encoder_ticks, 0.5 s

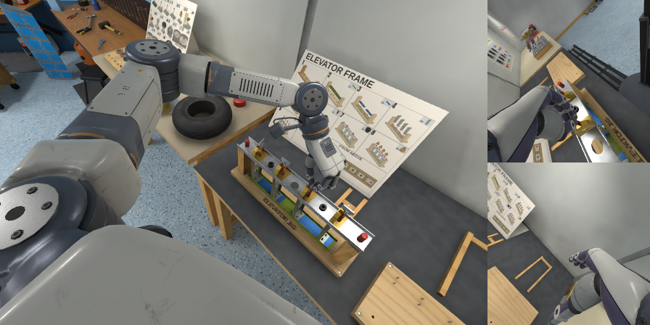R joints 117 90 -68 108 -86 102 -161, 392 -468 557, 0 0 -100, 100 0 0, 96, tips 15 -12 123, 21 106 124, 4 106 125, -13 107 122, -28 104 102. L joints 86 37 -98 98 118 -59 -62, 470 59 226, 0 1 -100, 36 93 1, 0, tips 17 -41 123, 23 -57 125, 6 -55 124, -10 -41 56, -22 -42 51. Torso joints 860. Base. Camera 112 43 704, 51 34 -79, 56 -83 0
3378,3068,1278,3274,1066,3206,211,96,15,-12,123,21,106,124,4,106,125,-13,107,122,-28,104,102,3031,2472,929,3162,3388,1379,1346,0,17,-41,123,23,-57,125,6,-55,124,-10,-41,56,-22,-42,51,860,0,0,2048

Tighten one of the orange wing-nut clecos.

3379,3067,1279,3275,1066,3207,213,96,15,-12,123,21,106,124,4,106,125,-13,107,122,-28,104,102,3010,2345,966,3003,3442,1089,959,10,16,-34,123,24,-62,125,6,-61,124,-10,-40,57,-21,-42,51,860,0,0,2048
